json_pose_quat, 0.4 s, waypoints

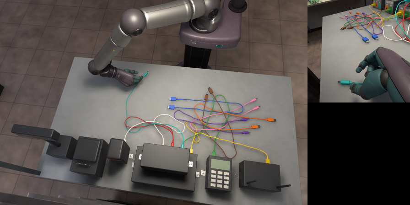R 268 -305 854, -56 45 -70, 58 81 5, 14, tips 15 27 125, 15 67 125, 6 43 74, -10 40 66, -22 39 60. Base. Camera 878 -40 1950, -38 -13 -91, -17 98 -7
{"arm": {"position": [0.268, -0.305, 0.854], "rotation": [0.359, -0.274, -0.881, -0.141], "gripper": 0.014, "thumb": [0.015, 0.027, 0.125], "index": [0.015, 0.067, 0.125], "middle": [0.006, 0.043, 0.074], "ring": [-0.010, 0.040, 0.066], "little": [-0.022, 0.039, 0.060]}, "base": [0.000, 0.000, 0.000]}

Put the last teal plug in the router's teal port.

{"arm": {"position": [0.241, -0.282, 0.816], "rotation": [0.360, -0.270, -0.882, -0.140], "thumb": [0.015, 0.027, 0.124], "middle": [0.006, 0.043, 0.073], "ring": [-0.010, 0.040, 0.065], "little": [-0.021, 0.039, 0.059]}}
